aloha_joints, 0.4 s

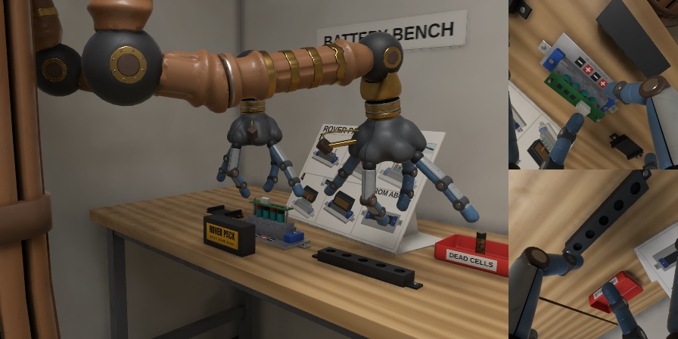R joints 44 -10 -14 109 3 -86 -21, 495 -421 916, 25 -3 -97, 96 -14 26, 45, tips 0 -32 179, 144 0 159, 0 33 178, -145 0 158. L joints -19 10 -17 88 2 -94 29, 540 -63 907, 6 -2 -100, -99 14 -7, 50, tips 0 36 179, 135 0 166, -1 -34 179, -137 0 165. Torso joints 634. Base. Camera -340 -762 1119, 77 62 -15, 63 -78 0
[-0.339, 0.172, -0.300, 1.538, 0.028, -1.636, 0.499, 0.26, 0.000, 0.036, 0.179, 0.135, 0.000, 0.166, -0.001, -0.034, 0.179, -0.137, 0.000, 0.165, 0.762, -0.175, -0.253, 1.907, 0.056, -1.493, -0.373, 0.23, 0.000, -0.032, 0.179, 0.144, 0.000, 0.159, 0.000, 0.033, 0.178, -0.145, 0.000, 0.158, 0.634, 0.000, 0.000, 0.000]

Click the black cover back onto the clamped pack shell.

[-0.370, 0.037, -0.325, 1.661, 0.016, -1.685, 0.555, 0.34, 0.000, 0.042, 0.179, 0.145, 0.000, 0.158, -0.001, -0.043, 0.179, -0.145, 0.000, 0.158, 0.762, -0.174, -0.254, 1.904, 0.056, -1.493, -0.372, 0.23, 0.000, -0.032, 0.179, 0.147, 0.000, 0.157, -0.001, 0.034, 0.178, -0.145, 0.000, 0.158, 0.634, 0.000, 0.000, 0.000]
